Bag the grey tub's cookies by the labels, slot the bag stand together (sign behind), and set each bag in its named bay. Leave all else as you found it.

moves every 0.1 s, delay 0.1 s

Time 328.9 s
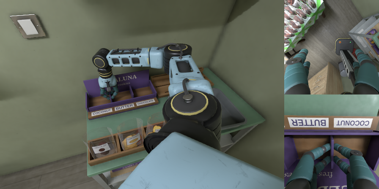C546 R460632374497600500405497470004t519491631i519511631m481511631r481491631e534565352 L404557192500600500547500588112t519566631i519434631m481434631r481566631e428537130 E438546

R501500501t500489500i500510500m500510500r500490500
Ri500508500
Rt500494500i500504500m500505500
hold
hold
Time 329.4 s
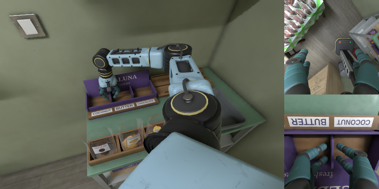C546 R460632374498600500405498470022t519481631i519519631m481519631r481481631e534565352 L404557192500600500547500588112t519566631i519434631m481434631r481566631e429537129 E438546

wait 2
R501489499
R501477499
R501463499
R501455499
R501447499
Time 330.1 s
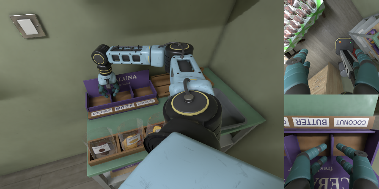C546 R460625374497600500405497470022t519481631i519519631m481519631r481481631e535563352 L404557192500600500547500588112t519566631i519434631m481434631r481566631e429537129 E438546

R501442499
R501441499
R500443499
R500450500
R501459499
